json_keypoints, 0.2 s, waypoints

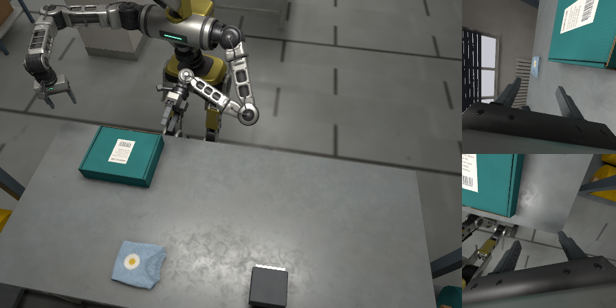R 443 -359 216, -1 -1 -100, 60 -80 0, 75. L 396 75 193, 93 -3 -37, -37 1 -93, 70. Base. Camera 1050 564 1207, -51 -18 -84, -33 94 0
{"right": {"points": [444.2, -358.7, 335.7, 414.5, -321.6, 215.8, 471.8, -397.0, 215.7]}, "left": {"points": [285.0, 78.7, 238.1, 379.3, 75.5, 151.2, 413.1, 74.2, 234.9]}, "base": [0.0, 0.0, 0.000]}

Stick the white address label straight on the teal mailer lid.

{"done": true}
